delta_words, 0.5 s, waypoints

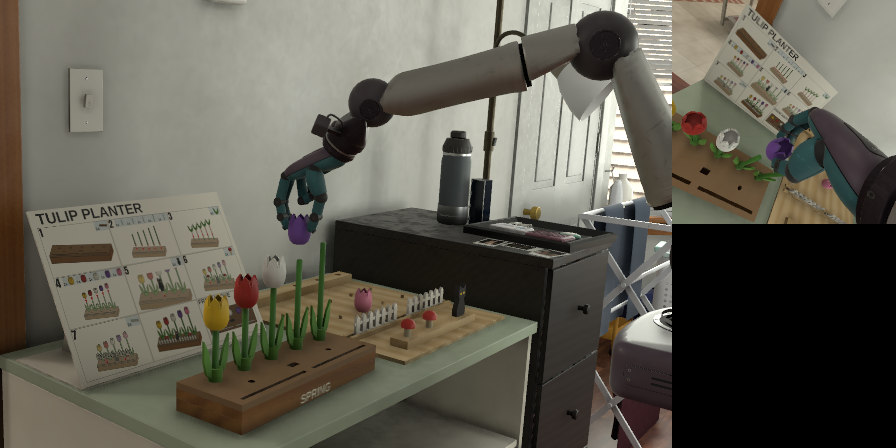R -48 234 1313, -2 100 -1, -84 -1 54, 29, tips 15 26 124, 24 70 125, 5 69 125, -10 43 56, -22 42 51. Base. Camera 495, 1 17 98, 100 -5 0

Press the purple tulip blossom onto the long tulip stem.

R right 2 down 18 near 16 tipaway 0 close 15t503532488i498484495m500483493r500500500l500500500 B500500500
